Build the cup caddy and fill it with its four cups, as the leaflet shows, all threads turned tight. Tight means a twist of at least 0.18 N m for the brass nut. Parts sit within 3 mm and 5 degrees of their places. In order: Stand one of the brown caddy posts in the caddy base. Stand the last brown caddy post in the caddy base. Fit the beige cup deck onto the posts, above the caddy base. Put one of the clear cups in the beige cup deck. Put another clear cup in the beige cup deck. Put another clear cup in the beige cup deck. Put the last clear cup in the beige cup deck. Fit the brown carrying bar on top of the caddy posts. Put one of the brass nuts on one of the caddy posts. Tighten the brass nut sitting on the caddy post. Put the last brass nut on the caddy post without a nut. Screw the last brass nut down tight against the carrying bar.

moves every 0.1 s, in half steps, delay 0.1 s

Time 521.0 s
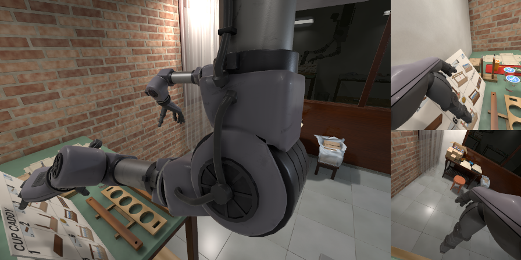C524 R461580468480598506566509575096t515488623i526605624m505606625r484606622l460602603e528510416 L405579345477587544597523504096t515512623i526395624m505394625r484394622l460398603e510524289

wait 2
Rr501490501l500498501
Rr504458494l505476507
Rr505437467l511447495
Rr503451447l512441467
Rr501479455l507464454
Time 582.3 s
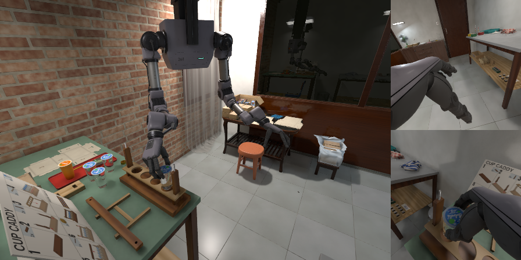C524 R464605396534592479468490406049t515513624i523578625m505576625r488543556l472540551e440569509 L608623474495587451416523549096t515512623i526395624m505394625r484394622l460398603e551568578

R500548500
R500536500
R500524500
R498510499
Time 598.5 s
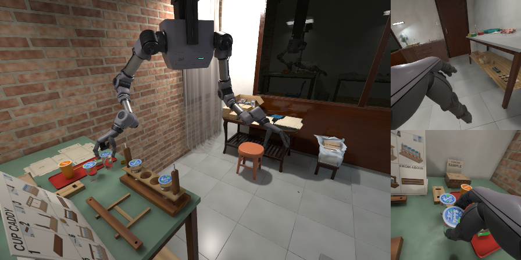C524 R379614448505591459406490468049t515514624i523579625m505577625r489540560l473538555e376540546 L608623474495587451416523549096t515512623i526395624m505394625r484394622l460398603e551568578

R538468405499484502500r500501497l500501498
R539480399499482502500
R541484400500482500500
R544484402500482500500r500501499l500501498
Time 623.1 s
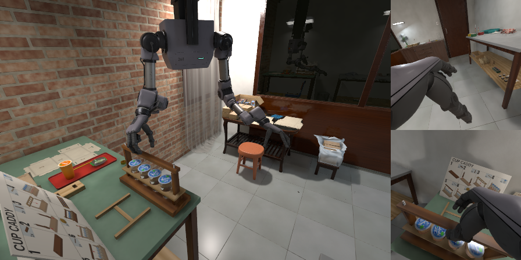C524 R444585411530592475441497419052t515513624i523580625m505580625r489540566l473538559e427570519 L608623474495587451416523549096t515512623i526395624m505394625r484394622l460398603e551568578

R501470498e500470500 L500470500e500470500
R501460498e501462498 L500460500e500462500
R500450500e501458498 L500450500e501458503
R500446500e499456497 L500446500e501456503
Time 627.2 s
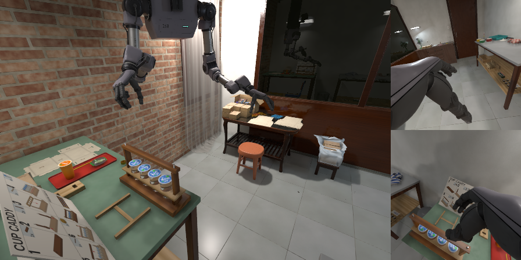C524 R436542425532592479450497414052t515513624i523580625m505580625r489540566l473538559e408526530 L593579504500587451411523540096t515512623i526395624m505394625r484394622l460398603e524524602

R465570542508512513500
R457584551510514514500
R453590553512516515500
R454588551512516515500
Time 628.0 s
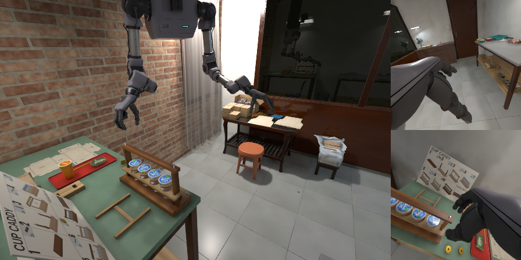C524 R418577446511599490434499425052t515513624i523580625m505580625r489540566l473538559e403524548 L593579504500587451411523540096t515512623i526395624m505394625r484394622l460398603e524524602

R459594548512514510500
R464596544511512509500
R470598535509510508500
R477600524507508507500
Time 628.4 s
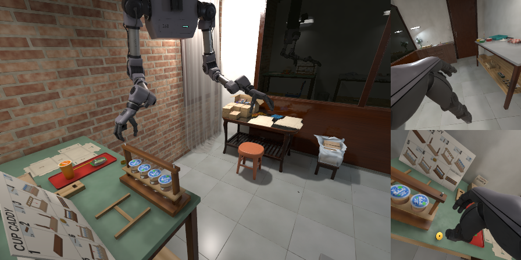C524 R410594454504600497428500431052t515513624i523580625m505580625r489540566l473538559e403524549 L593579504500587451411523540096t515512623i526395624m505394625r484394622l460398603e524524602

R487598513
R496592507502502501500
R499586504
R502578501
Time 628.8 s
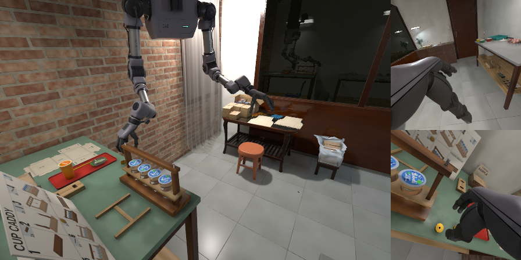C524 R407617458500600500425500434052t515513624i523580625m505580625r489540566l473538559e408526541 L592579504500587451411523540096t515512623i526395624m505394625r484394622l460398603e524524602

R500566500
R500548500
R500528500
R499514502
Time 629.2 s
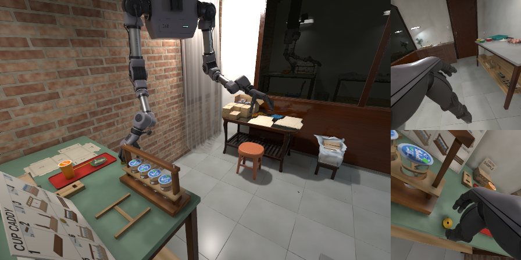C524 R407628458500600500425500434052t515513624i523580625m505580625r489540566l473538559e411526534 L593579504500587451411523540096t515512623i526395624m505394625r484394622l460398603e524524602

hold
hold
hold
R498508499t500504500i500497500m500497500
R498518499t500507500i499493500m500493500
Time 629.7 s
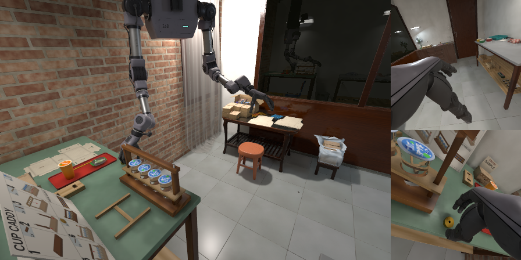C524 R407630458500600500425500434052t515513624i523580625m505580625r489540566l473538559e412526532 L593579504500587451411523540096t515512623i526395624m505394625r484394622l460398603e524524602

R498526499t500510500i499490500m500490500
R500530500t500511500i499489500m500489500
R500524500t500510500i499489500m500489500
R500516500t500509500i500495500m500495500
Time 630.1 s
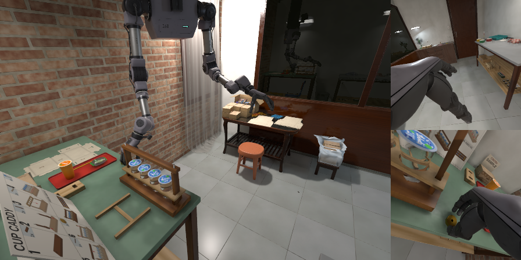C524 R407636458500600500425500434028t515525624i522568625m505568625r489540566l473538559e414526526 L593579504500587451411523540096t515512623i526395624m505394625r484394622l460398603e524524602

R499508502t500496500i500495500m500500499
Rt501505498i500497499m500497498
Rt501513496i500494498m500493497r500500497l500500498
Rt501515496
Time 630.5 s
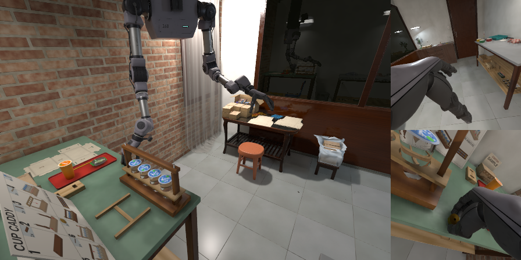C524 R407637458500600500425500434025t515525624i522564626m505565625r489540566l473538559e415526524 L593579504500587451411523540096t515512623i526395624m505394625r484394622l460398603e524524602

Rr500500497l500500497
Rt501513497m500493498r500500497
Ri500494498l500500498
Rr500500497l500500498
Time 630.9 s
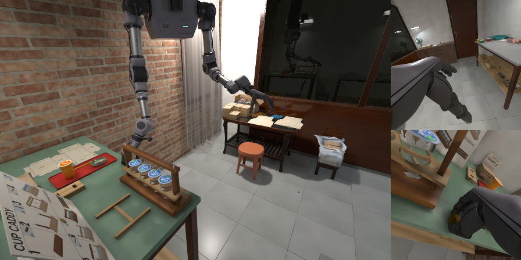C524 R407637459500600500425500434022t515527624i522564625m505565625r489540561l473538556e415526524 L593579504500587451411523540096t515512623i526395624m505394625r484394622l460398603e524524602

hold
Ri500495499r500501497l500501498
R500498500
R500488500r500501498l500501498
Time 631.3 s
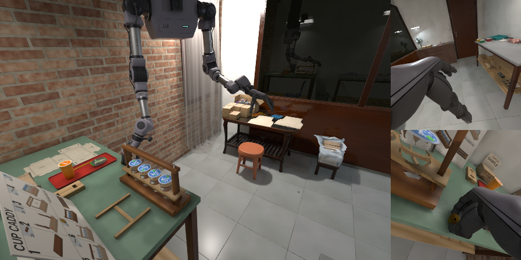C524 R407637458500600500425500434022t515527624i522564625m505565625r488540558l473538554e415526524 L593579504500587451411523540096t515512623i526395624m505394625r484394622l460398603e524524602

R500472500
R500448500
R500428500r500501499l500501499
R500416500t501515496i500493498m500492497
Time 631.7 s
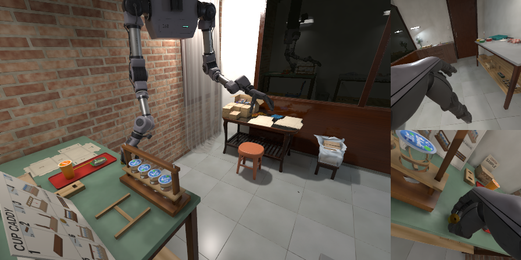C524 R407631458500600500425500434022t515527624i522564625m505565625r488541557l473539552e412526531 L593579504500587451411523540096t515512623i526395624m505394625r484394622l460398603e524524602

R500412500t502516496i499492498m500491497r500501499l500501499
R501406498t502518495m500490497
R502406497
R505406484i499492497m500490496
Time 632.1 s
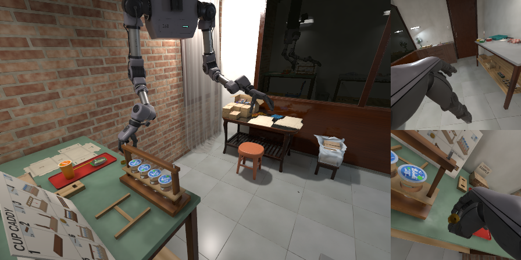C524 R407611458500600500425501434022t515527624i522564625m505565625r488543555l472540551e405525546 L593579504500587451411523540096t515512623i526395624m505394625r484394622l460398603e524524602

R509406468499498502500
R515410448
R518422435500498500500
R520436429500496500500
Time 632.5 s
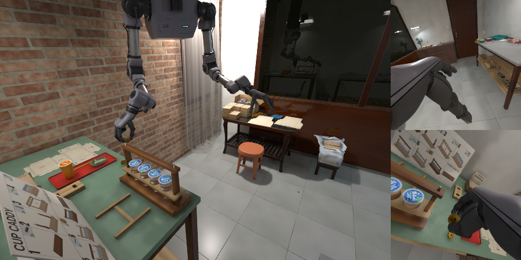C524 R408594453500600500426500433022t515527624i522564625m505564625r488543555l472540551e404525545 L592579504500587451411523540096t515512623i526395624m505394625r484394622l460398603e524524602

R521446428
R521462435500496500500
R515480448
R507500471
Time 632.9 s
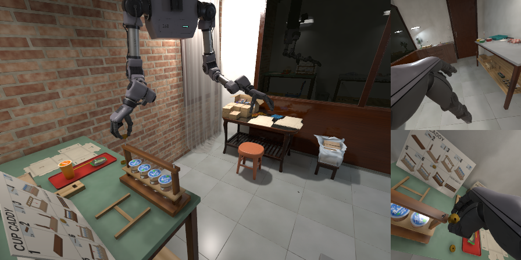C524 R412583438500600500428500431022t515527624i522564625m505564625r488543555l472540551e406526534 L593579504500587451411523540096t515512623i526395624m505394625r484394622l460398603e524524602

R504510486
R501512498t501515496i500494498m500491496
R500508500t500512497i500495499m500493497
R499506502
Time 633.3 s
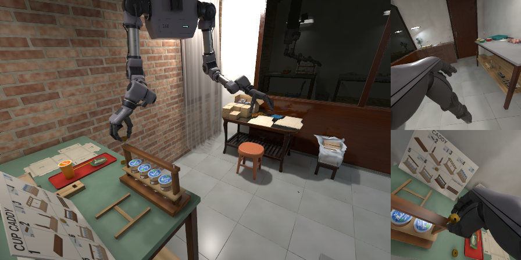C524 R413584434500600500428500431022t515527624i522564625m505564625r488543555l472540551e408526530 L593579504500587451411523540096t515512623i526395624m505394625r484394622l460398603e524524602

R500504500
hold
hold
hold
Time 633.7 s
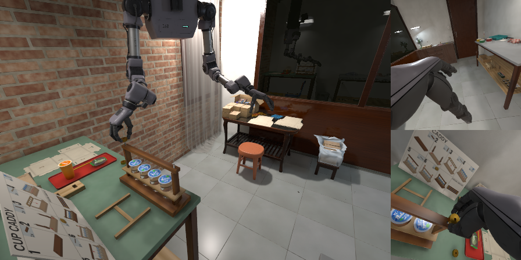C524 R413584434500600500428500431022t515527624i522564625m505565625r488543555l472540551e408526530 L593579504500587451411523540096t515512623i526395624m505394625r484394622l460398603e524524602

R500500500
R503504499501500503500
R504506498502500504500
R504506498502500504500
R500504500
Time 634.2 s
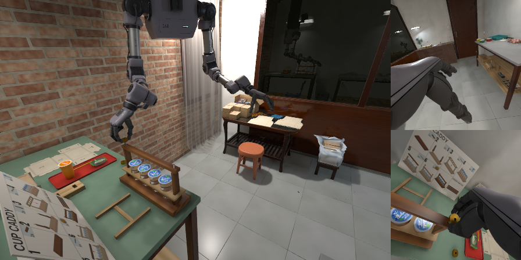C524 R414585434499600501428500431022t514527624i522564625m505565625r488543555l472540551e409526529 L593579504500587451411523540096t515512623i526395624m505394625r484394622l460398603e524524602

R500506500
R500510500
R500512500
R500512500
